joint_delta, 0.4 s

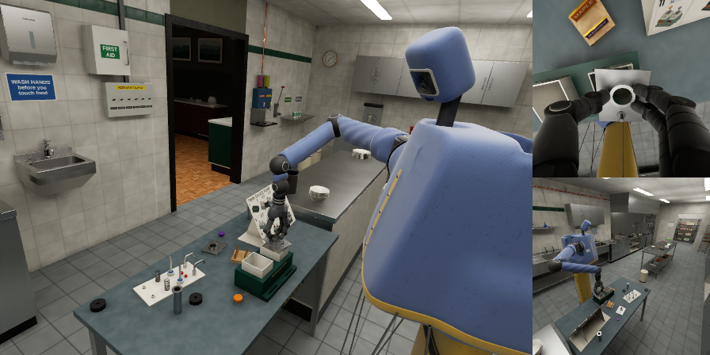R joints 95 61 -119 125 -69 -12 -90, 555 -367 178, -1 0 -100, -48 -88 1, 34, tips 0 -29 176, 15 28 178, -15 27 178. Torso joints 907. Base. Camera 250 842 921, 28 -90 -34, -94 -32 8

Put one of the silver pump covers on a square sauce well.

R510480485496514503361485t500519493i500486496m500485495 B500500500
